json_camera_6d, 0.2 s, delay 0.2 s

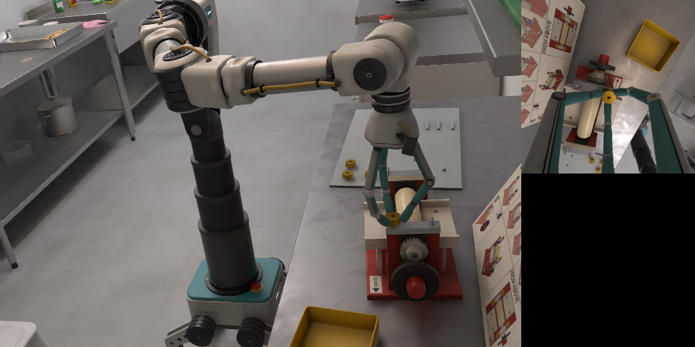R 231 73 990, 13 88 46, -92 -7 39, 21, tips 0 -16 199, 15 9 200, -15 8 199. Base. Camera 727, -13 -88 -46
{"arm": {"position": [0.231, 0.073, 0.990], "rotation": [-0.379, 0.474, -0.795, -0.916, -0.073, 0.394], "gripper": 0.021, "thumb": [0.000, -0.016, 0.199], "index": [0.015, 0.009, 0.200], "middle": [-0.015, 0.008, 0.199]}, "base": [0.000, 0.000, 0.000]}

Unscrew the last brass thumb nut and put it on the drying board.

{"arm": {"position": [0.231, 0.071, 0.990], "rotation": [0.590, 0.307, -0.747, -0.796, 0.372, -0.476], "gripper": 0.006, "thumb": [0.000, -0.003, 0.194], "index": [-0.005, -0.006, 0.191], "middle": [0.007, 0.000, 0.191]}, "base": [0.000, 0.000, 0.000]}
